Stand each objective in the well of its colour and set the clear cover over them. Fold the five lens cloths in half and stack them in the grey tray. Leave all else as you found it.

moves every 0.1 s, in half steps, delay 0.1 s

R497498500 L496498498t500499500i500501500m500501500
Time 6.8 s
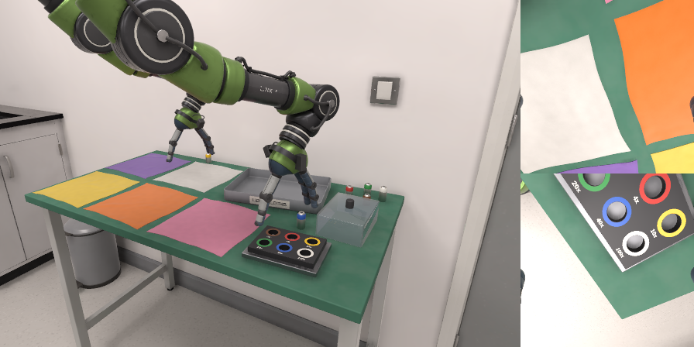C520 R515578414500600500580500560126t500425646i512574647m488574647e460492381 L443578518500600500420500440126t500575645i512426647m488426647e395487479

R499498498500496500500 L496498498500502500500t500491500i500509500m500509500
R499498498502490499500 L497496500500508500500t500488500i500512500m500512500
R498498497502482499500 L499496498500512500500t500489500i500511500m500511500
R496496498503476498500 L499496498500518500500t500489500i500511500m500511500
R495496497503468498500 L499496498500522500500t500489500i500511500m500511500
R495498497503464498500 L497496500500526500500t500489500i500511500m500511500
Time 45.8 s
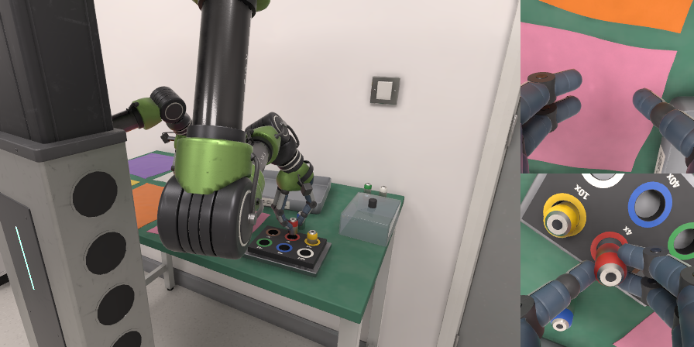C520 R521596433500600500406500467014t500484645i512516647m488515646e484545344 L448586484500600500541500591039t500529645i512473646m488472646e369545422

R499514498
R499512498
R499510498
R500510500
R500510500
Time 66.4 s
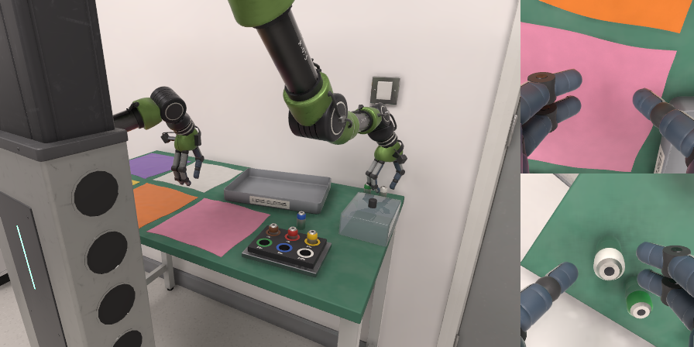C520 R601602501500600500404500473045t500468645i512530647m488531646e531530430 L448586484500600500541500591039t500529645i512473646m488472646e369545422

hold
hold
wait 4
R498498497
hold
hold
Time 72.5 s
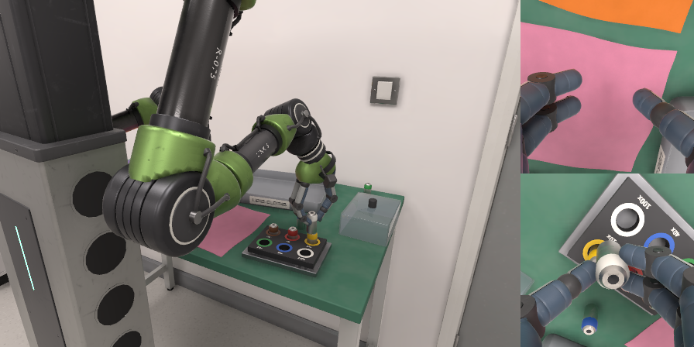C520 R529588419500600500406500467014t500485645i512517646m488516646e469540340 L448586484500600500541500591039t500529645i512473646m488472646e369545422

R485532471
R488528479
hold
R495508494
hold
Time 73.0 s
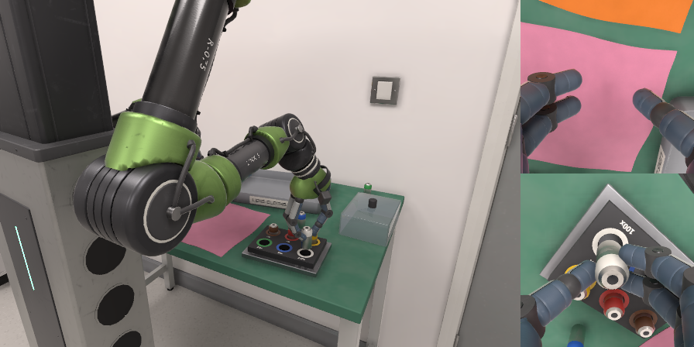C520 R527593415500600500406500467014t500485645i512517646m488516646e466537335 L448586484500600500541500591039t500529645i512473646m488472646e369545422

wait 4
R501500502
hold
hold
R501500502
hold
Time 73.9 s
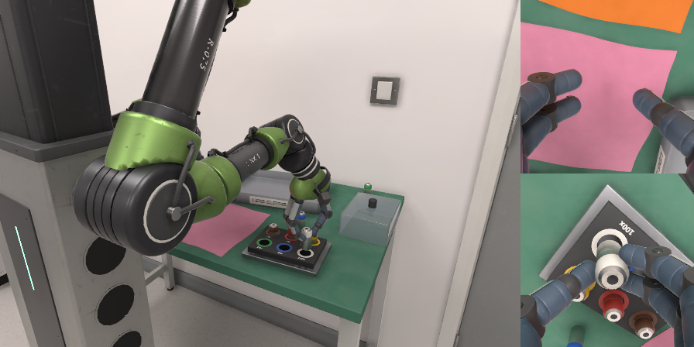C520 R527593415500600500406500467014t500485645i512517646m488516646e466537336 L448586484500600500541500591039t500529645i512473646m488472646e369545422

hold
hold
R499504498
R496510498
R496516498
R497516500
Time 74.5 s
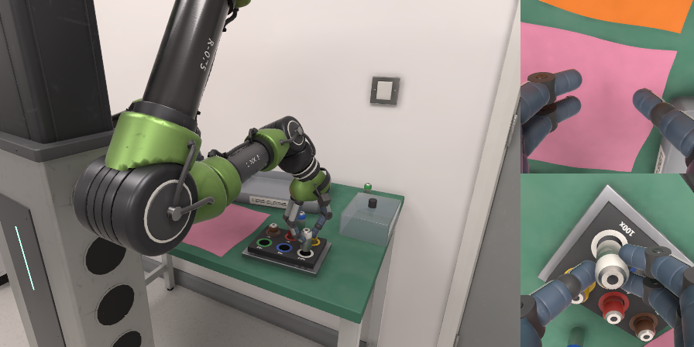C520 R527595415500600500406500467014t500485645i512517646m488516646e466537335 L448586484500600500541500591039t500529645i512472646m488472646e369545422

R500512500
R500510500
R500508500
R500510500
R500512500
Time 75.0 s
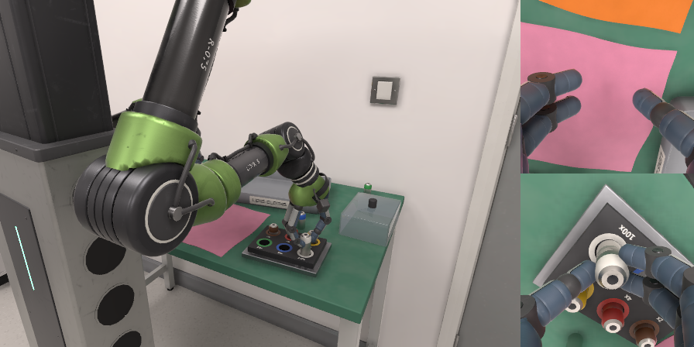C520 R527597415500600500406500467014t500485645i512517646m488516646e466537335 L448586484500600500541500591039t500529645i512473646m488472646e369545422

R500512500
R500512500
R500512500
hold
hold
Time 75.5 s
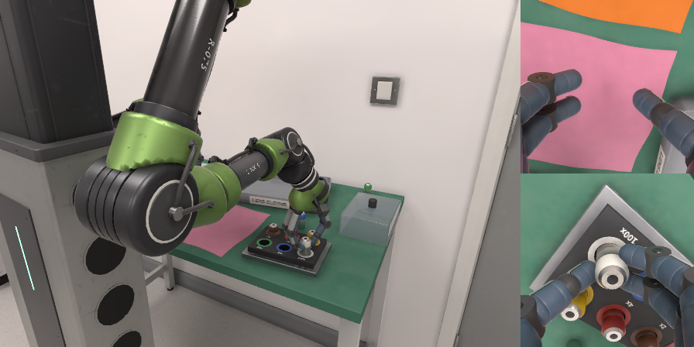C520 R527600415500600500406500467014t500485645i512517646m488516646e466537335 L448586484500600500541500591039t500529645i512473646m488472646e369545422

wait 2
Rt500505498i500494498m500496499
Rt500501500i500499500m500499500
Rt500499500i500501500m500502500
Rt500498500i500503500m500503500
Rt500497500i500504500m500504500
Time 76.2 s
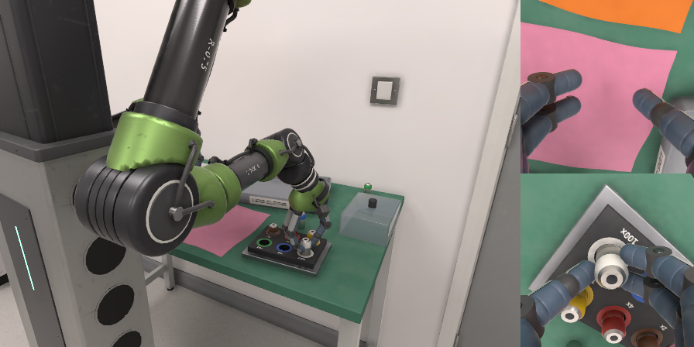C520 R527600415500600500406500467018t500483646i512519646m488517646e466537335 L448586484500600500541500591039t500529645i512473646m488472646e369545422

Rt500490500i500508500m500508500
Rt500490500m500508500
hold
hold
hold
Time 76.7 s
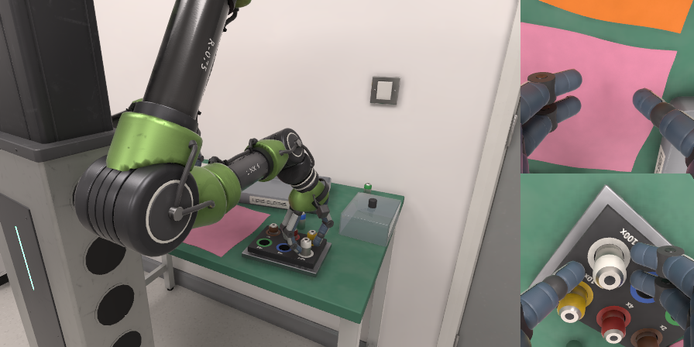C520 R527600415500600500406500467037t500472646i512527646m488526646e466537335 L448586484500600500541500591039t500529645i512473646m488472646e369545422

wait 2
R500484500
R500466500
R501446507
R502440522
R504454553
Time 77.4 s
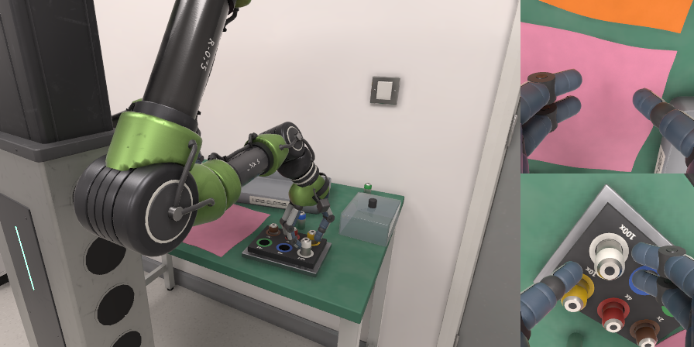C520 R527594416500600500406500467038t500472646i512527646m488527646e467537336 L448586484500600500541500591039t500529645i512473646m488472646e369545422

R505474580t500496500i500504500m500504500
R506492602
R507502606
R507506603
R506506595
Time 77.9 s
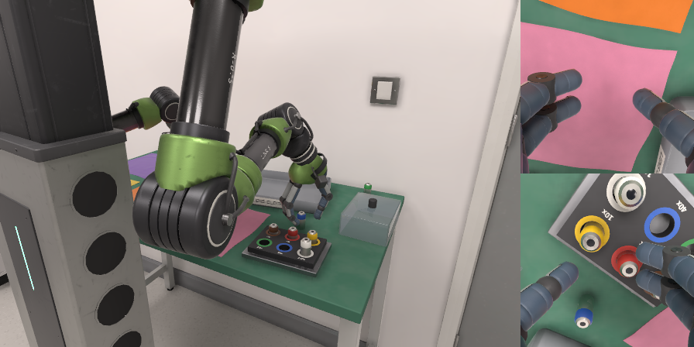C520 R528590433500600500406500467045t500468646i512531647m488530646e482547350 L448586484500600500541500591039t500529645i512473646m488472646e369545422

R503504584
R504504576
R503504566
R503504556
R503502546
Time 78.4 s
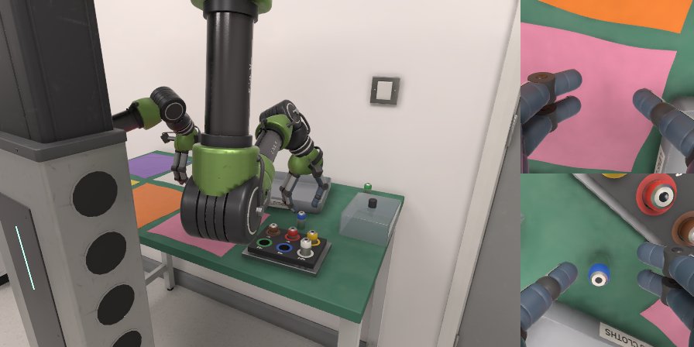C520 R529591450500600500406500467045t500468646i512531647m488531646e488552364 L448586484500600500541500591039t500529645i512473646m488472646e369545422

R502502534
R500500523
R500500510
R500498503
hold
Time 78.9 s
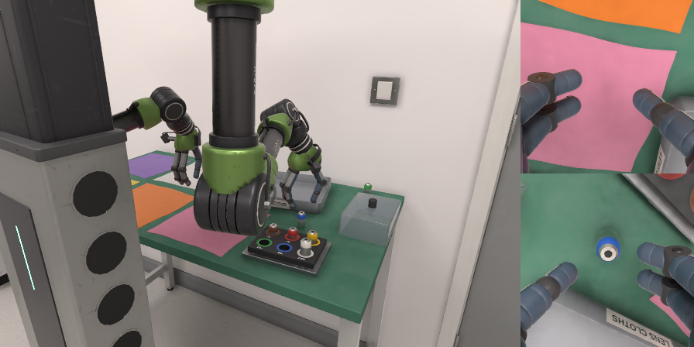C520 R529592456500600500406500467045t500468646i512531647m488531646e490552369 L448586484500600500541500591039t500529645i512473646m488472646e369545422

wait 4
R500500497
hold
hold
R499498498
hold
hold
R498512501
R498526504
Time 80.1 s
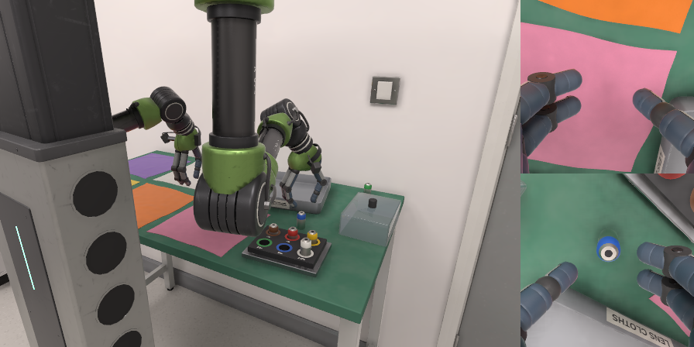C520 R529592456500600500406500467045t500468646i512531647m488531646e490552369 L448586484500600500541500591039t500529645i512473646m488472646e369545422

R498538504
R498544504
R498542501
R498538501
R499530498
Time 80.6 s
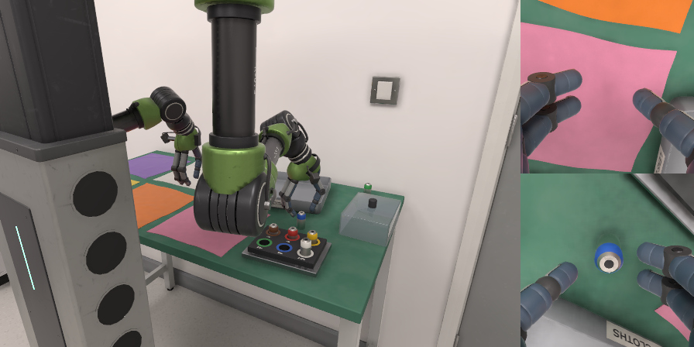C520 R529600457500600500406500467045t500468646i512531647m488531646e490552368 L448586484500600500541500591039t500529645i512473646m488472646e369545422

R499524498
hold
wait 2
R500500500
hold
hold
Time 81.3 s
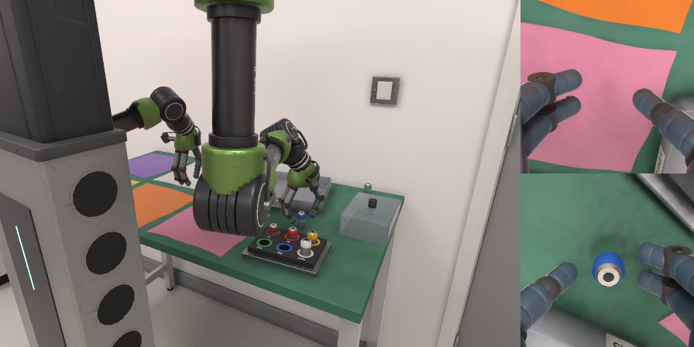C520 R529604457500600500406500467045t500468646i512531647m488531646e490552368 L448586484500600500541500591039t500529645i512473646m488472646e369545422

Rt500505500i500495500m500496500
hold
Rt500505500i500495500m500496500
Rt500505500i500495500m500496500
Rt500505500i500495500m500496500
Rt500505500i500495500m500496500
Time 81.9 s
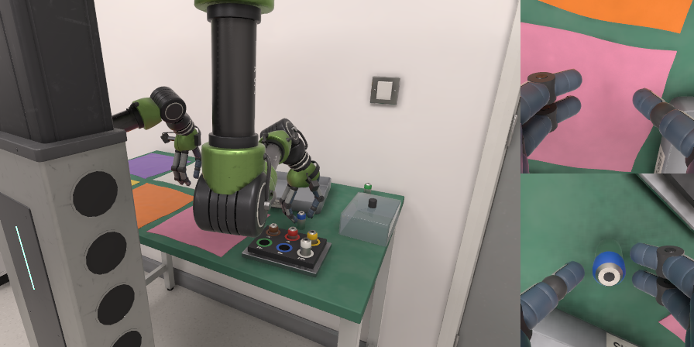C520 R529604457500600500406500467032t500475646i512524646m488525646e490552368 L448586484500600500541500591039t500529645i512473646m488472646e369545422

Rt500505500i500495500m500496500
Rt500505500i500495500m500496500
Rt500505500i500495500m500496500
Rt500505500i500495500m500496500
Rt500501500i500500499m500496501
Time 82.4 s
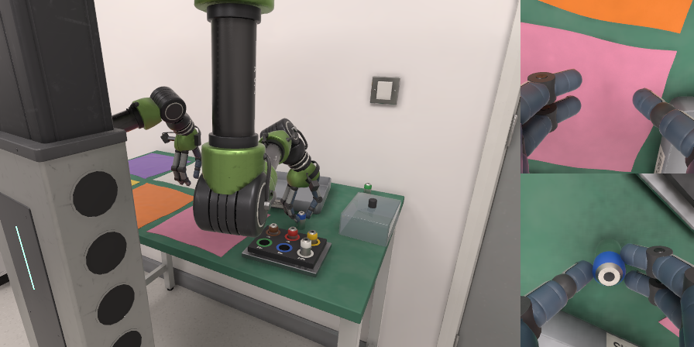C520 R529604457500600500406500467019t500482646i512518647m488520646e490552368 L448586484500600500541500591039t500529645i512473646m488472646e369545422

Ri500501500m500496501
Rm500495500
Rm500494500
Rm500494500
Rt500504498i500497499m500498499
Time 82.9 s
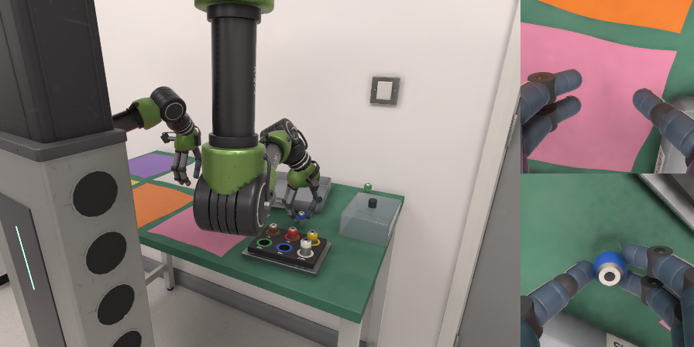C520 R529604457500600500406500467017t500482646i512519647m488514647e490552368 L448586484500600500541500591039t500529645i512473646m488472646e369545422

Rt500509497i500494498m500496497
Rt500513495i500491497m500493496
Rt500510496i500492497m500493497
Rt500508497m500494498
hold
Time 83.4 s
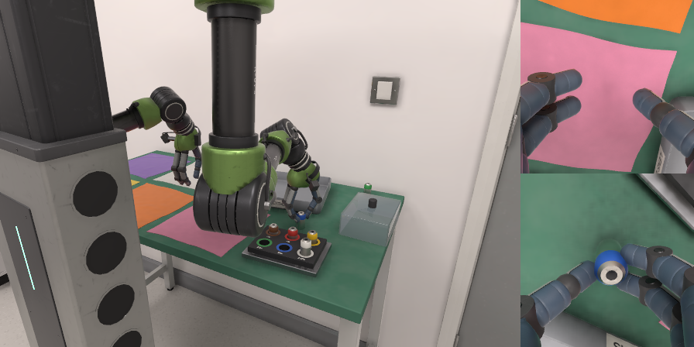C520 R529604457500600500406500467013t500485645i512519647m488513646e490552368 L448586484500600500541500591039t500529645i512473646m488472646e369545422

hold
R499484498
R499468498
R499446498
R499434496
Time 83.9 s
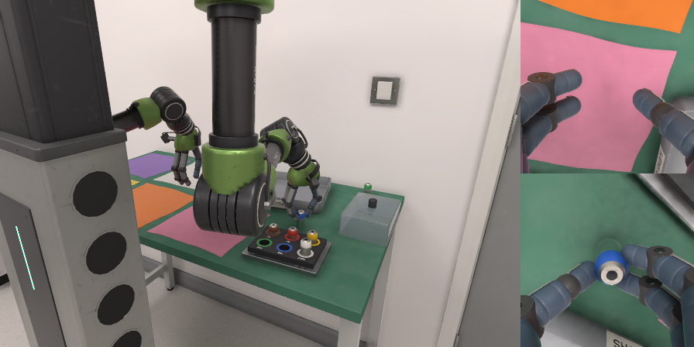C520 R529601457500600500406500467014t500485645i512519646m488513646e490552368 L448586484500600500541500591039t500529645i512473646m488472646e369545422

R494426482i500491497
R487426464t500509497i500490497m500493497
R478446436t500510496i500489496m500492497
R471468414t500511496m500491497
R466488402
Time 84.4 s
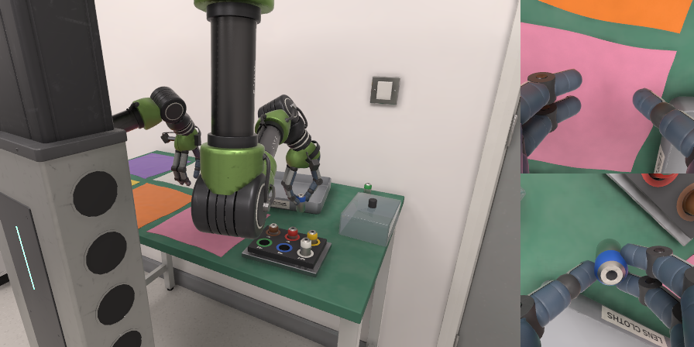C520 R527587451500600500406500467013t500485645i512518646m488513646e488551361 L448586484500600499541500591039t500529645i512473646m488472646e369545422

R465496403m500492497
R468500411
R470504419
R473510430
R476518440
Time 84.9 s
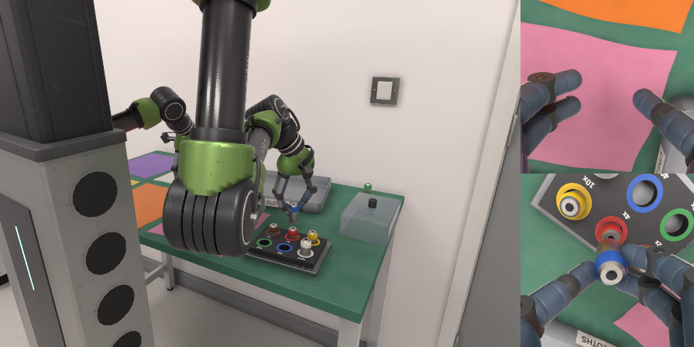C520 R520587432500600500406500467013t500485645i512518646m488512646e485544341 L448586484500600500541500591039t500529645i512473646m488472646e369545422

R479524450
R482526461
R484526470
R487524477
hold
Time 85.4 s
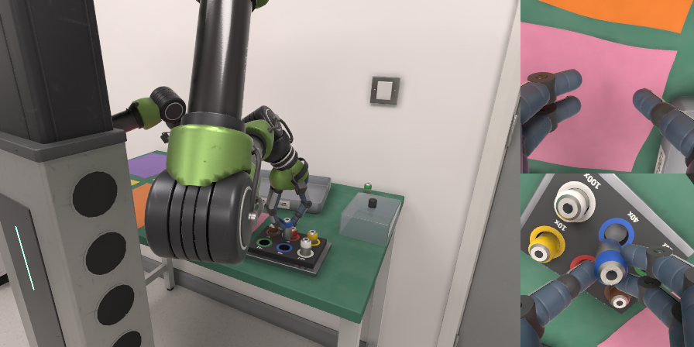C520 R516592422500600500406500467013t500485645i512518646m488512646e485539331 L448586484500600500541500591039t500529645i512473646m488472646e369545422

R497508492
hold
hold
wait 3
R500498503
hold
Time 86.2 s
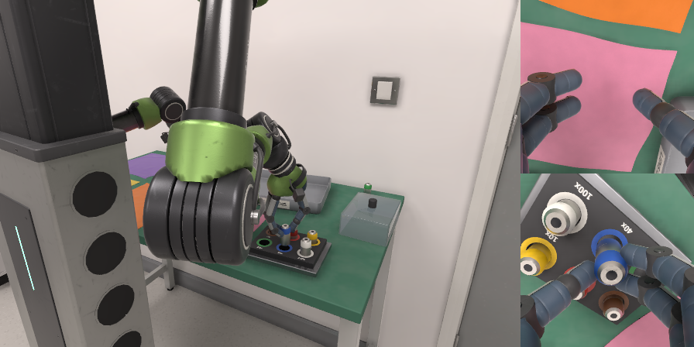C520 R515594421500600500406500467013t500485645i512518646m488512646e485538330 L448586484500600500541500591039t500529645i512473646m488472646e369545422

hold
hold
R498506501503500500500
R498512501506500501500
R498516501
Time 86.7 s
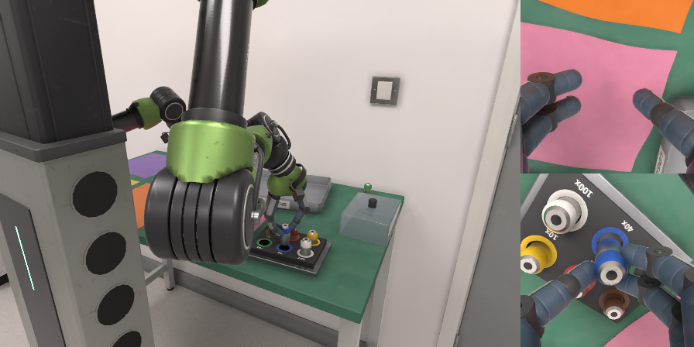C520 R515594422500600501406500467013t500485645i512518646m488512646e485538330 L448586484500600500541500591039t500529645i512473646m488472646e369545422

R498514501
R498512501
R500510500
R500510500
R500510500t500510496i500488496
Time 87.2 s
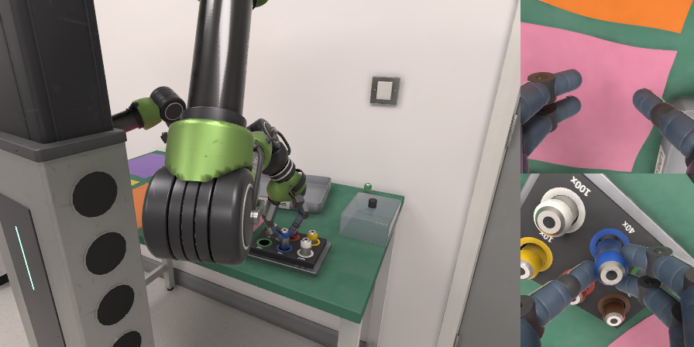C520 R515597422500600502406500467013t500485645i512518646m488512646e485538330 L448586484500600500541500591039t500529645i512473646m488472646e369545422

R499512498
R500512500
R500512500
R500510500
hold
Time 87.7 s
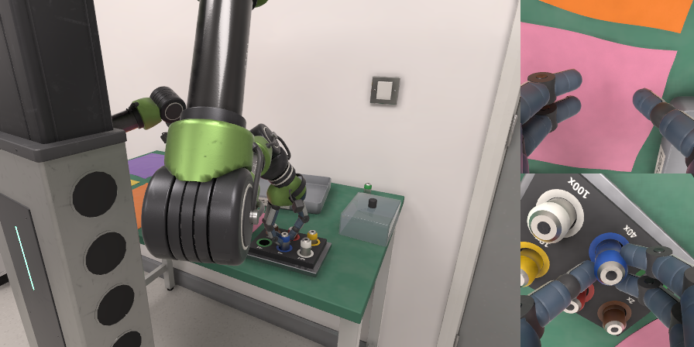C520 R515600422500600502406500467013t500485645i512518646m488512646e485538330 L448586484500600500541500591039t500529645i512473646m488472646e369545422

R500504500
hold
hold
hold
R498500501496500498500t500505498i500494498m500496499
R498500501492500496500t500501500i500499500m500499500
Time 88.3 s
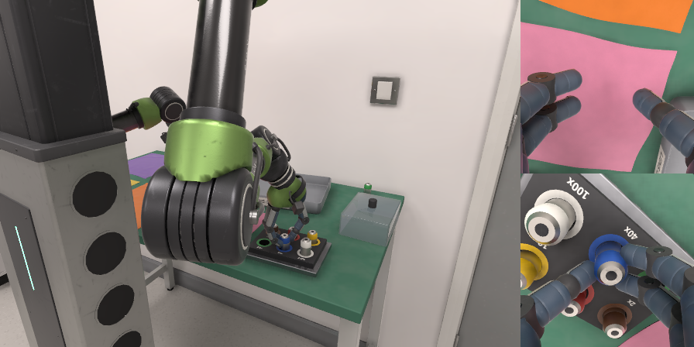C520 R515600422500600502406500467013t500485645i512518646m488512646e485538330 L448586484500600500541500591039t500529645i512473646m488472646e369545422

R498500501492500496500t500499500i500502500m500502500
R500500500495500497500t500498500i500503500m500503500
Rt500497500i500504500m500504500
Rt500492500i500508500m500511500
Rt500490500m500512500
